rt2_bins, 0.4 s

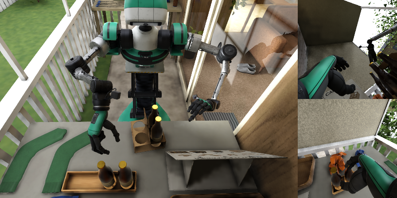R 727 -138 278, 34 45 -82, 78 -62 -2, 44, tips 15 17 124, 24 76 125, 6 76 125, -10 40 66, -21 39 59. L 548 212 219, 69 -70 -16, -2 20 -98, 57, tips 15 -10 124, 21 -83 126, 4 -83 125, -13 -83 122, -28 -85 109. Base. Camera 1022 -22 865, -67 4 -74, 3 100 3

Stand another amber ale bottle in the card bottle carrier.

0 163 100 120 129 127 113 139 128 128 128 128 128 128 128 128 128 128 128 128 128 128 128 128 128 128 128 128 128 102 128 128 128 128 128 128 128 128 128 128 128 128 128 128 128 128 128 128
